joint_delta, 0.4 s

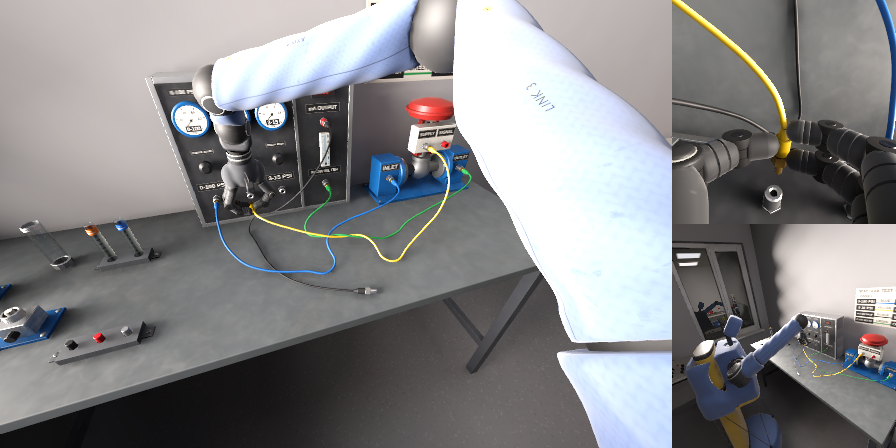R joints 117 -1 -112 84 -66 19 66, 815 218 97, 19 6 -98, -36 93 -1, 6, tips 0 -16 160, 15 11 159, -15 13 162. Torso joints 556. Base. Head -3 36. Camera 144 -6 523, 80 -4 -59, -5 -100 0

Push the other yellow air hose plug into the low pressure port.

R498495499485497505499494t500522485i500485491m500479488 B500500500 E501500
